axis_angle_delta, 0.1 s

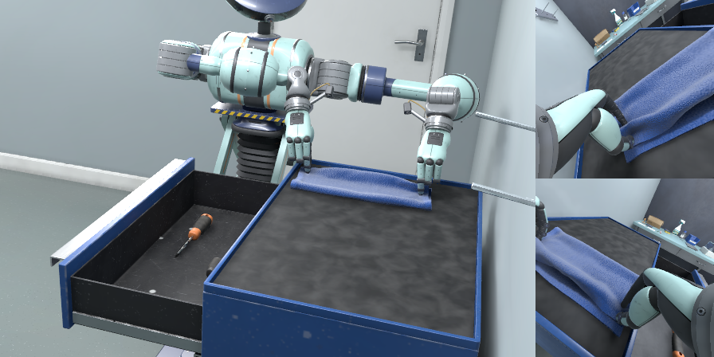R 440 249 181, -2 20 -98, 99 13 1, 3, tips 15 34 125, 15 60 126, 6 43 74, -10 40 66. L 462 532 181, 0 1 -100, -100 1 0, 9, tips 16 -30 123, 16 -65 124, 6 -43 71, -10 -41 63. Camera 1979 574 779, -89 -25 -38, -29 96 6

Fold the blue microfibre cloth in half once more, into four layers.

right position: -0.4 0.0 -0.2; rotation: -0.92 0.26 0.30 0.1; gripper: 0.0; thumb: 0.1 1.1 -0.4; index: 0.2 -1.1 -0.4; middle: 0.0 0.0 -0.3; ring: 0.0 0.0 -0.3
left position: 0.0 0.0 -0.1; gripper: 0.9; thumb: 0.0 0.1 0.1; index: 0.0 -0.1 0.1; middle: 0.0 0.0 -0.3; ring: 0.0 0.0 -0.2
